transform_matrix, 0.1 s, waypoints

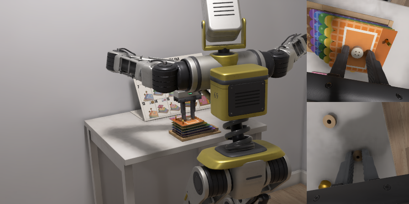R 358 -238 15, 0 0 -100, 1 -100 0, 17. L 284 46 84, 0 0 -100, -12 99 0, 32. Base. Camera -1269 672 653, 92 -28 -29, -31 -95 -5
right matrix: 1.000 0.009 -0.002 0.358 0.009 -1.000 0.002 -0.238 -0.002 -0.002 -1.000 0.015; gripper: 0.017
left matrix: -0.993 -0.116 0.001 0.284 -0.116 0.993 -0.002 0.046 -0.001 -0.002 -1.000 0.084; gripper: 0.032
base: 0.000 0.000 0.000

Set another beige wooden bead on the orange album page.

right matrix: 1.000 0.010 0.002 0.358 0.010 -1.000 0.003 -0.238 0.002 -0.003 -1.000 0.035; gripper: 0.009
left matrix: -0.978 0.210 0.002 0.293 0.210 0.978 -0.003 0.074 -0.003 -0.002 -1.000 0.134
base: 0.001 0.000 0.000
